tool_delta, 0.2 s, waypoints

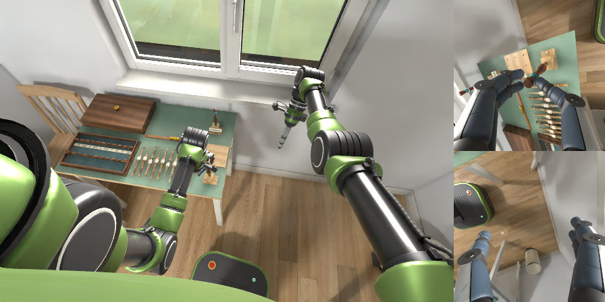R 245 747 533, 2 100 9, 43 -9 90, 126, tips 0 -75 146, 12 74 147, -12 74 147. L -85 846 429, 23 90 36, -49 43 -76, 17, tips 0 18 146, 12 -17 147, -12 -16 147. Camera 1034, 0 86 50, 100 0 0

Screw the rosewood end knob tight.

R500500500 L502500501499470436499t500500500i500500500m500500500
